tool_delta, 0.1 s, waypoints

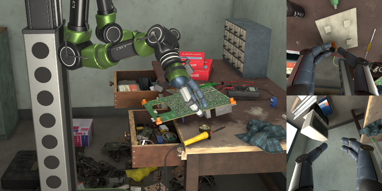R 162 412 1023, 55 82 -13, 22 0 98, 34, tips 0 -26 145, 12 25 146, -12 25 146. L 147 597 1808, -1 100 0, 15 0 -99, 15, tips 0 17 145, 12 -16 146, -12 -15 147. Base. Camera 637, 0 34 94, 100 1 0

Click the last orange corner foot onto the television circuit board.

R500499500500500500500t500500500i500500500m500500500 L500500504500500500489t500495500i500507500m500507500 B501500500
